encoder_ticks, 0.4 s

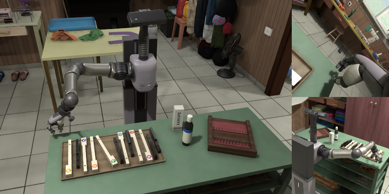R joints 149 70 24 84 -110 -85 94, 454 -535 51, 0 0 -100, 2 -100 0, 21, tips 13 23 104, 20 56 105, 5 56 105, -9 34 56. Torso joints 665. Base. Camera 1532 -276 945, -82 16 -55, 18 98 2
3739,2850,2325,3001,799,1077,3123,21,13,23,104,20,56,105,5,56,105,-9,34,56,665,0,0,2048

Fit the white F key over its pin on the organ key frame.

3740,2850,2325,3001,799,1077,3123,21,13,22,105,20,56,105,5,56,105,-9,34,56,665,12,14,2050
